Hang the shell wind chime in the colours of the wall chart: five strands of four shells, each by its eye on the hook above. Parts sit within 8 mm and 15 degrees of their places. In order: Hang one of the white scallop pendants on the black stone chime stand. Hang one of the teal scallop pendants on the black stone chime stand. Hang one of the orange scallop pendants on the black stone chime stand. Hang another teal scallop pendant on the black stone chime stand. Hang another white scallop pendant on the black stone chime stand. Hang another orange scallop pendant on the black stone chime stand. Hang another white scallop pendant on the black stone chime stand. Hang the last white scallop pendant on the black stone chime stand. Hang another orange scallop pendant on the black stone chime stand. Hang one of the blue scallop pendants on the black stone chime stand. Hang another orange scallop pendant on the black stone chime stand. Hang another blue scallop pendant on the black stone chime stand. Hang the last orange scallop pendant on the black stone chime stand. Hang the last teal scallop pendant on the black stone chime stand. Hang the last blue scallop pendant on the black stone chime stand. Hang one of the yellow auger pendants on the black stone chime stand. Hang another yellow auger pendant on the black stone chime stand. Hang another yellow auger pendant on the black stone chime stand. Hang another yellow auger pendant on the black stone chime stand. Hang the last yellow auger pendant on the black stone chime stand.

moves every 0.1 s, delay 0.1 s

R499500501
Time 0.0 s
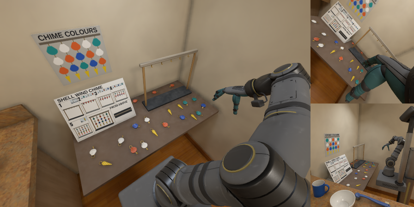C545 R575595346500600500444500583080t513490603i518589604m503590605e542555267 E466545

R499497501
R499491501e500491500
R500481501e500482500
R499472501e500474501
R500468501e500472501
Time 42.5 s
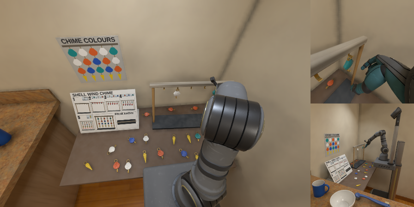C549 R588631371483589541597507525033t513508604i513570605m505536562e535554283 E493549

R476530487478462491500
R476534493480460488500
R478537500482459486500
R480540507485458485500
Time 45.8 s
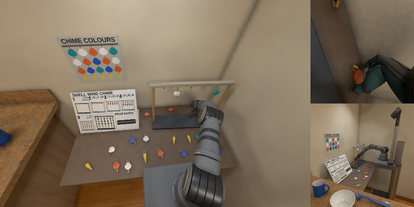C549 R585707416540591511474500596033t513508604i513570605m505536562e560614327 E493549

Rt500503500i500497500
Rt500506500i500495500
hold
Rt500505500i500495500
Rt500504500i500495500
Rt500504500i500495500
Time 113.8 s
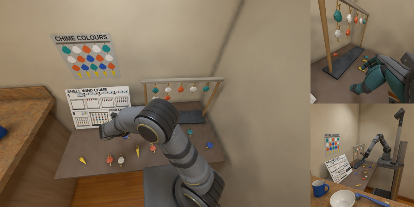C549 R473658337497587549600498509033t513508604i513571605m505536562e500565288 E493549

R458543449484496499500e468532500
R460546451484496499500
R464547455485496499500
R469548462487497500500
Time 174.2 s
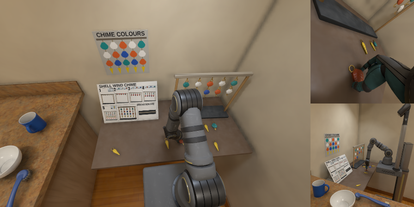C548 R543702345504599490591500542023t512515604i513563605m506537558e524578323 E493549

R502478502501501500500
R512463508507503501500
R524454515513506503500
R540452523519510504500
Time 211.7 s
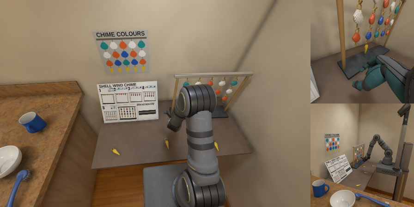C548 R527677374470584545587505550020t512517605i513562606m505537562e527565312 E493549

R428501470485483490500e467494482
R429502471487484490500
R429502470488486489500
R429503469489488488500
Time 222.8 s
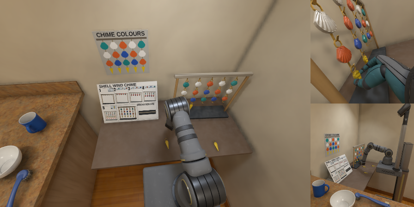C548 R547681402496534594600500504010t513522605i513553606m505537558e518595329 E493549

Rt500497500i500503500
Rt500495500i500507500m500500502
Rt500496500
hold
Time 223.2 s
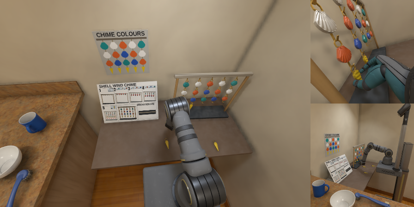C548 R547681402496534594600500504016t513519605i513558606m505537559e518595329 E493549

Rm500500502
hold
Rm500500502
R500498494
R499494484499500500500e494489495
R495490469493500499500m500500501
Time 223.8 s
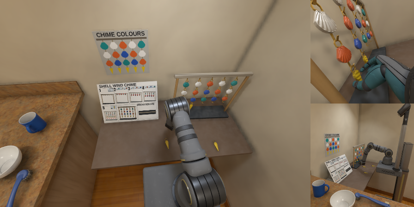C548 R547681401496534594600500504019t512517605i513561606m505537562e518594328 E493549

R490486455483501498500
R482486445473501497500
R476489441465501496500
R472494443462499496500
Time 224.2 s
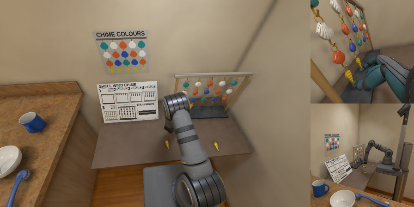C548 R545677389498548588600499503019t512517605i513561606m505537562e516583323 E493549

R469498447461497496500
R469501451461496497500
R468504454461495497500
R469507455461495497500
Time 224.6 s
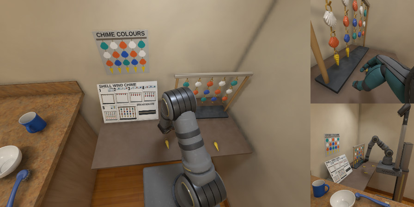C548 R535677370499581559600496506019t512517605i513561606m505537562e515568313 E493549

R468511456460494497500
R470516458460495497500
R472522461460495497500
R477526467465496498500
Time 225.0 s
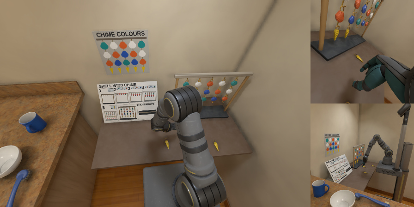C548 R525681353501598519599496514019t512517605i513561606m505537562e516565310 E493549

R483528476473497499500
R491523485483499499500
R496514493
R499505497497500500500
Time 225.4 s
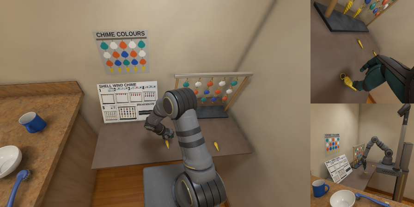C548 R518690343504599484598499518019t512517605i513561606m505537562e516574318 E493549

hold
hold
hold
R500510501
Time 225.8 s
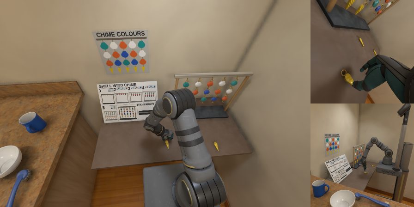C548 R518691342503598482598500518019t512517605i513561606m505537562e516574318 E493549

R500519500499500500500
R500526500
R501525499
R501520499
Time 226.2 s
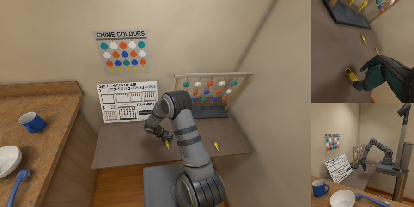C548 R518697342503598481598500518019t512517605i513561606m505537562e515578320 E493549

R501515498
R501509499
hold
hold
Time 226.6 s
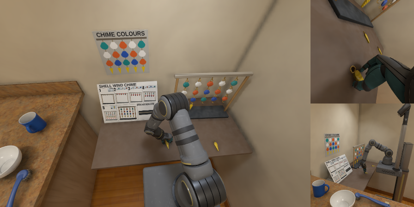C548 R518702342504598482598500518019t512517605i513561606m505537562e513583323 E493549

Rt500503500i500496500
Rt500506500i500494500
hold
Rt500505500i500493500
Rt500505500i501492500
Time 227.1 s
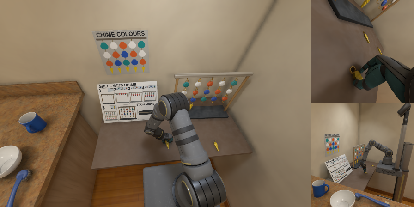C548 R518702342504598482598500518013t512522605i512559606m505537562e513583323 E493549

Ri501491499
Rt500505500i501490499
Rt500503500i501493499
R499502500t500504499i501492498m500500499
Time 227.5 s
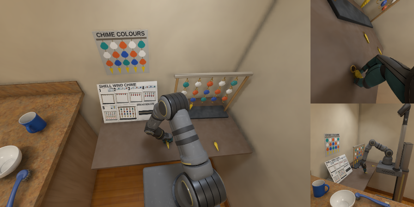C548 R518702342504598482598499518008t512525605i512555607m505537562e513583323 E493549

Rt501504498m500500497
Rt501506498i502490497
Rm500500497
hold
hold
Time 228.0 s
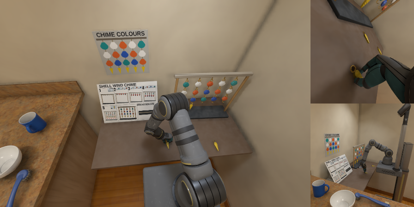C548 R518702342504598482598499518007t513526604i513554606m505537560e513583323 E493549

R499491501
R501480503501499501500
R511464509506500501500
R523454516512500502500
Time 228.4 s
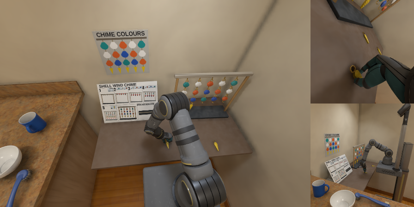C548 R518699342504598482598500518007t513525605i513553606m505537559e514581322 E493549

R538452525518501502500
R551456531522501502500
R559464536523502501500
R564470538524503501500
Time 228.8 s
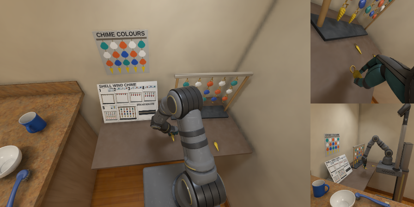C548 R528685350501600500598499518007t513525605i513553606m505537559e520567313 E493549

R565476539523503501500
R566479540523504501500
R566483540522504501500
R566485542522504502500
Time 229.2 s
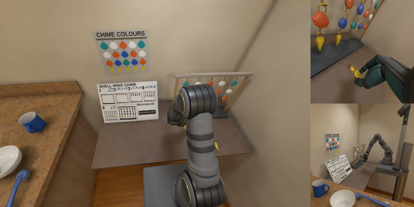C548 R550675363500596526599496514007t513525605i513553606m505537559e526562309 E493549

R565489544522504502500i501493499m500500499
R563492546521504502500
R556497546520503502500
R548502545518502503500
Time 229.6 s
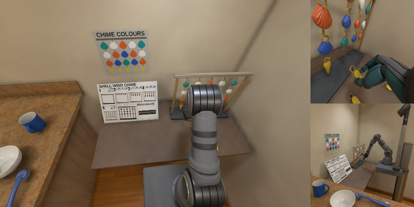C548 R571671378500587549600496508007t513525605i513553606m505537558e532565313 E493549

R535507539514501503500
R523509531510501502500
R511507519506500501500
hold
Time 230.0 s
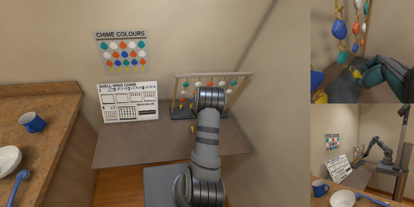C548 R585672392499578563600498505007t513525605i513553607m505537558e541573319 E493549

R501501503
hold
hold
R501501503500502500500
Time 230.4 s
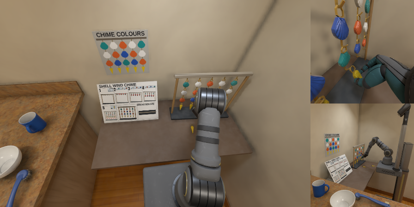C548 R586673394498576565600498505007t513525605i513553607m505537558e542575320 E493549

R502502506500504500500
R501504508500504500500
R500505508
R500506507t502507499i500492498
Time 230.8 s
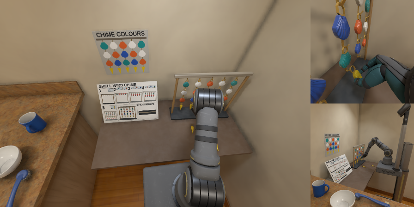C548 R586674396501576565600498502007t513525605i513553607m505537558e541577322 E493549

R500506508
R500508507
R500510506501500500500
R500511505510500500500
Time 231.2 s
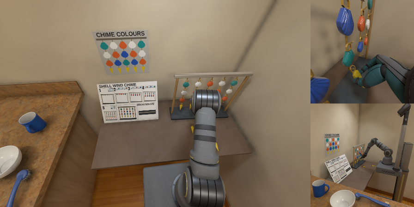C548 R586676399501576565600498501007t514525605i513553606m505537558e540580323 E493549

R501512506521500501500
R500511507528500502500
R499509508531499502500
R498507508529499502500
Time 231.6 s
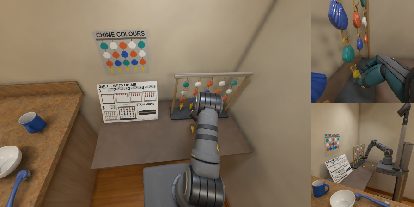C548 R587680402501556583600498500007t514525605i513552606m505537558e547588326 E493549

R499506506526499502500
R499504504517500501500
R500502502509500501500t499507498
R500500501503500500500
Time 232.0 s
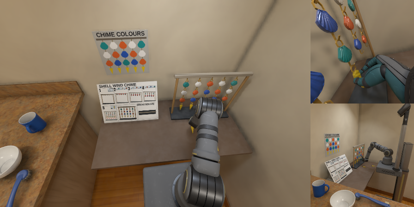C548 R586681404500536593600499501007t514525605i513552606m505537558e550595328 E493549

hold
hold
R500500500
Rt500504499i501495499
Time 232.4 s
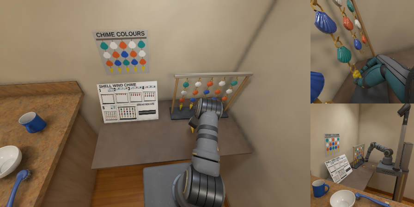C548 R586681404499535594600500501007t514525605i513552606m505537558e550596328 E493549

Rt500501500i500499500
Rt500499500i500501500
Rt500499500i500501500
Rt500498500i500502500
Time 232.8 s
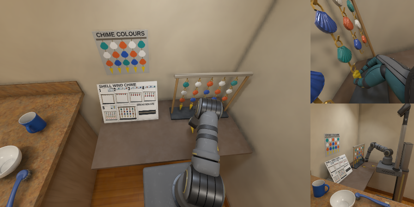C548 R586681404500535594600500501009t513523605i513554607m505537558e550596328 E493549

Rt500497500i499503500
Rt500494500i500507499m500500501
Rt500493500i500508499m500500502
Rt499497499i500506499
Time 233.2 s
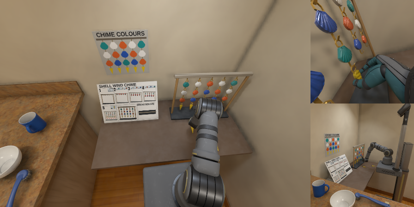C548 R586681404500535594600500501018t513518605i513560606m505537559e550596328 E493549

Ri500502499m500500502
Rm500500502
Rm500500502
R500499497m500500502
R499495488499500500500
R497491476494502499500
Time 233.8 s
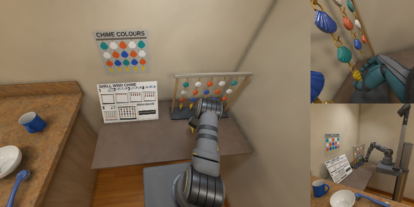C548 R586681403499535594600500501019t513517604i513562605m505537562e550595328 E493549

R493487464484506498500
R487487457474509498500
R482490458466511498500
R479494463462510499500
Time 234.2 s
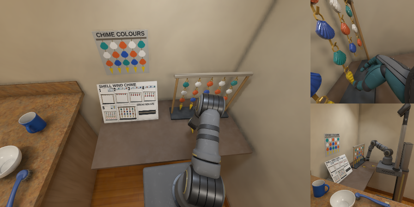C548 R584678393505548588600498496019t512517604i513562605m505537562e547586325 E493549

R479499471462507501500
R479502476463504503500
R480504481465502504500
R480506483466501505500
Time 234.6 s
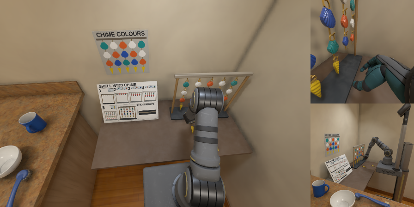C548 R578677381512579559599494488019t512517604i513562605m505537562e539574320 E493549

R481509484466500506500
R483513485465500507500
R484519487464500508500
R486524490465500508500
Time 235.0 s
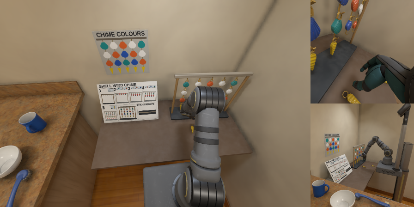C548 R572681374508597525599495489019t512517604i513562605m505537562e539573319 E493549

R489526494471500507500
R493524496479500505500
R497516498
R499508499495500501500
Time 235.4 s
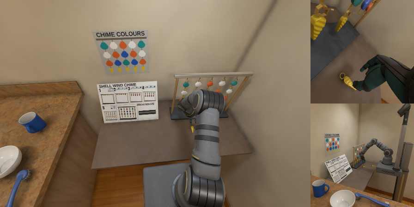C548 R567689371500599490599499490019t512517604i513562605m505537562e544583324 E493549

hold
hold
hold
R501509500
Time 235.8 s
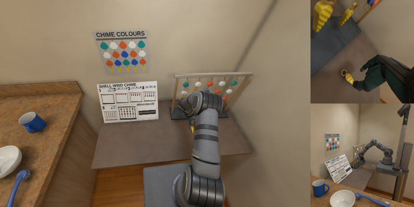C548 R567691370499599485599500490019t512517604i513562605m505537562e544585326 E493549

R501518500501500500500
R501525500
R500525499
R500520499
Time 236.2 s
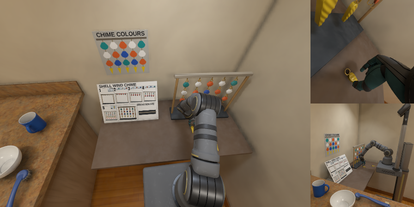C548 R567697370499599486599500490019t512517604i513562605m505537562e544589327 E493549

R500515499
R500509499
hold
hold
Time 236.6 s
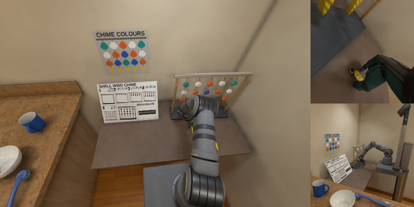C548 R567702370499599486599500490019t512517604i513562605m505537562e544593329 E493549

hold
Rt500504500i500496500
hold
Rt500504500i500496500
Rt500504500i500496500
Ri500496500
